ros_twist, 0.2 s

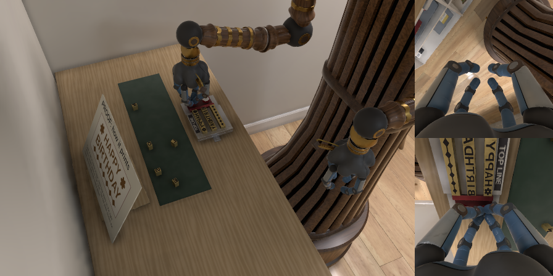R 463 -265 861, 0 0 -100, 68 -74 0, 6, tips 0 -11 177, 15 -2 178, 1 14 177, -14 1 178. L 176 240 835, 0 0 -100, -1 -100 0, 34, tips 0 27 179, 27 0 179, 0 -27 178, -27 0 179. Base. Camera 826 638 1844, -27 -57 -78, -91 42 0

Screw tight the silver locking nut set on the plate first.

right_twist: {linear: {x: 0.000, y: 0.000, z: 0.000}, angular: {x: 0.01, y: 0.00, z: -1.81}}
right_gripper: {position: 0.000}
right_thumb: {thumb_x: 0.000, thumb_y: 0.005, thumb_z: -0.005}
right_index: {index_x: -0.010, index_y: 0.000, index_z: -0.010}
right_middle: {middle_x: 0.000, middle_y: -0.011, middle_z: -0.010}
right_ring: {ring_x: 0.010, ring_y: -0.001, ring_z: -0.010}
left_twist: {linear: {x: 0.000, y: 0.000, z: 0.000}, angular: {x: 0.00, y: 0.00, z: 0.00}}
left_gripper: {position: 0.034}
left_thumb: {thumb_x: 0.000, thumb_y: 0.000, thumb_z: 0.000}
left_index: {index_x: 0.000, index_y: 0.000, index_z: 0.000}
left_middle: {middle_x: 0.000, middle_y: 0.000, middle_z: 0.000}
left_ring: {ring_x: 0.000, ring_y: 0.000, ring_z: 0.000}
cmd_vel: {linear: {x: 0.000, y: 0.000}, angular: {z: 0.00}}
